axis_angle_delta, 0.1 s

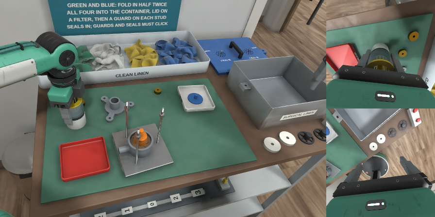R 570 -220 260, 0 0 -100, 0 -100 0, 110. L 519 457 54, 0 -1 -100, 100 8 0, 57. Base. Camera 77 190 591, 70 1 -72, 13 -98 12

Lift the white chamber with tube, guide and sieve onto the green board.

right position: 0.0 0.0 0.0; rotation: 0.62 -0.78 -0.02 0.1
left position: 0.0 0.0 0.0; rotation: -0.72 0.07 -0.69 0.3; gripper: 4.7
base: 0.0 0.0 0.0
